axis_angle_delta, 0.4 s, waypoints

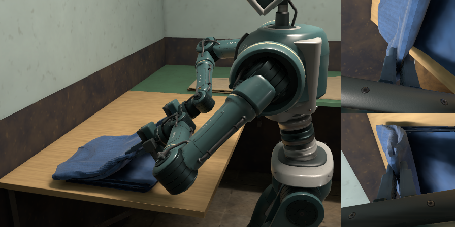R 457 -117 933, 85 -2 -53, -53 1 -85, 7. L 471 104 926, 84 0 -54, -54 2 -84, 8. Base. Camera -21 1254 1489, 28 -90 -33, -96 -28 -3

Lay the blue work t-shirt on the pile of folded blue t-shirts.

right position: -2.3 0.0 -3.1; rotation: -0.03 -1.00 0.01 2.8; gripper: 0.7
left position: -2.3 0.0 -3.1; rotation: -0.04 -1.00 -0.02 2.7; gripper: 0.6
base: 0.0 0.0 0.0
